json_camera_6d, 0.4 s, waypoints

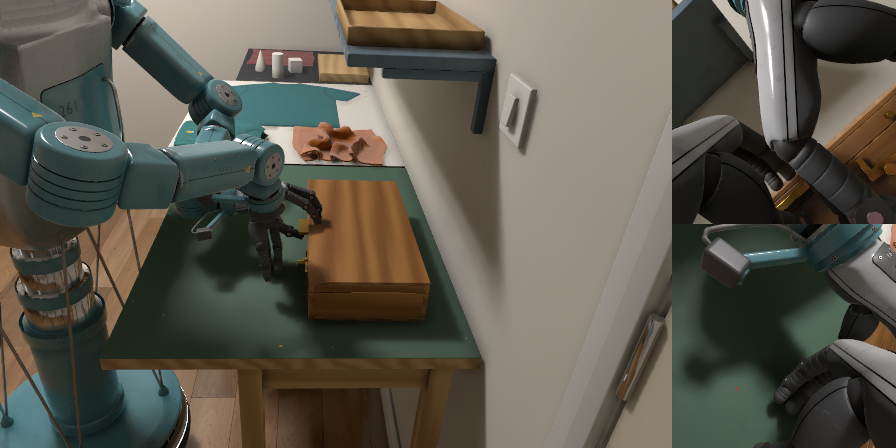R -118 81 942, 9 99 14, 2 -14 99, 40, tips 15 19 124, 21 74 125, 4 74 125. L -58 3 1016, 73 60 34, -69 63 36, 33, tips 15 -25 125, 21 -72 126, 4 -74 126. Base. Camera 583, 5 -86 -50
{"right": {"position": [-0.118, 0.081, 0.942], "rotation": [-0.996, 0.085, 0.032, 0.020, -0.140, 0.990], "gripper": 0.040, "thumb": [0.015, 0.019, 0.124], "index": [0.021, 0.074, 0.125], "middle": [0.004, 0.074, 0.125]}, "left": {"position": [-0.058, 0.003, 1.016], "rotation": [-0.003, 0.498, -0.867, -0.686, 0.630, 0.364], "gripper": 0.033, "thumb": [0.015, -0.025, 0.125], "index": [0.021, -0.072, 0.126], "middle": [0.004, -0.074, 0.126]}, "base": [0.000, 0.000, 0.000]}

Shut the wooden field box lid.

{"right": {"position": [-0.116, 0.081, 0.943], "rotation": [-0.996, 0.084, 0.033, 0.020, -0.143, 0.990], "gripper": 0.040, "thumb": [0.015, 0.020, 0.124], "index": [0.021, 0.075, 0.125], "middle": [0.004, 0.075, 0.125]}, "left": {"position": [-0.057, 0.010, 1.021], "rotation": [-0.003, 0.500, -0.866, -0.703, 0.615, 0.358], "gripper": 0.015, "thumb": [0.015, -0.025, 0.125], "index": [0.020, -0.063, 0.124], "middle": [0.005, -0.059, 0.124]}, "base": [0.000, 0.000, 0.000]}
